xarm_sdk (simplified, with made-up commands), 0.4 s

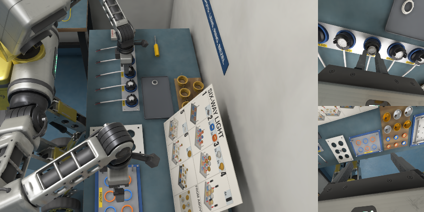R 301 -390 311, 0 0 -100, 0 -100 0, 110. L 345 219 46, 0 0 -100, -1 -100 0, 25. Base. Camera 318 -680 1081, 12 55 -83, 99 -11 7
right.set_servo_cartesian([300.7, -389.6, 310.6, 180.0, 0.0, 0.0])
right.set_gripper_position(850)
left.set_servo_cartesian([345.5, 219.1, 45.9, 179.9, -0.1, -0.4])
left.set_gripper_position(192)
base.move(0.0, 0.0, 0.0)

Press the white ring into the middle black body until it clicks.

left.set_servo_cartesian([345.4, 219.1, 50.9, 179.9, -0.1, -0.4])
left.set_gripper_position(308)
